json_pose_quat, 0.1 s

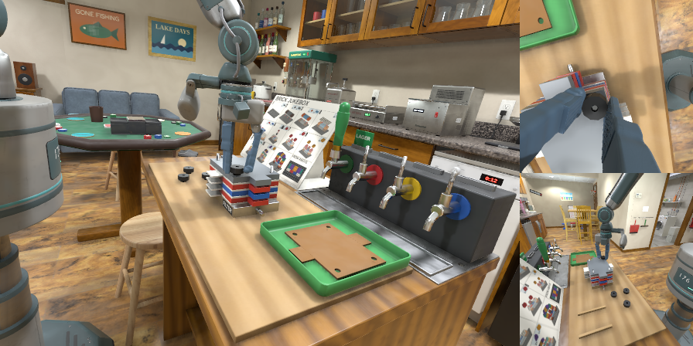R 497 -315 119, 0 0 -100, -82 57 0, 28. Camera 228 -828 295, 53 79 -30, 84 -53 10
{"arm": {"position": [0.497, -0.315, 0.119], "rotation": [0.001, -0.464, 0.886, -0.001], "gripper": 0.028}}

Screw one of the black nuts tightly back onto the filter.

{"arm": {"position": [0.502, -0.309, 0.119], "rotation": [0.000, -0.240, 0.971, 0.000], "gripper": 0.001}}
